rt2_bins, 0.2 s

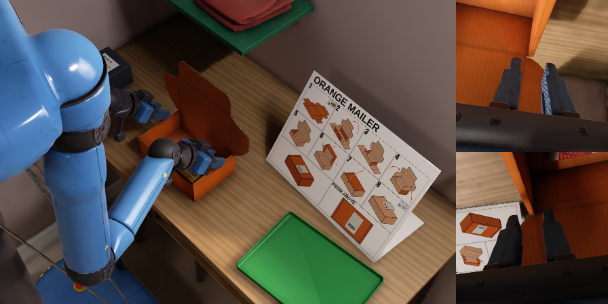R 465 -113 113, 71 2 -71, -3 100 0, 28. L 461 110 122, 71 2 -71, -2 100 0, 28. Base. Camera -182 -870 1381, 42 46 -78, 74 -68 0

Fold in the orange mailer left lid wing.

0 126 128 107 128 128 126 178 128 128 128 128 128 128 180 128 128 128
